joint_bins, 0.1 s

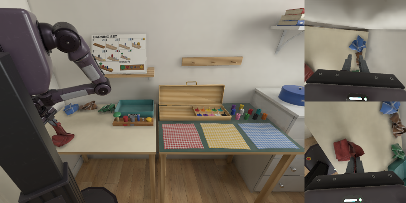R joints 17 25 -81 111 -18 -97 56, 270 -25 950, 35 -20 -91, 61 -69 39, 6. L joints 7 -6 -15 99 -20 -78 95, 546 23 1059, 43 -26 -87, 75 -44 50, 22. Torso joints 944. Base. Camera -652 -230 1482, 77 -42 -48, -48 -87 -2

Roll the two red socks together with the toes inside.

122 138 139 141 128 132 121 0 128 128 128 128 128 128 128 50 128 128 128 128
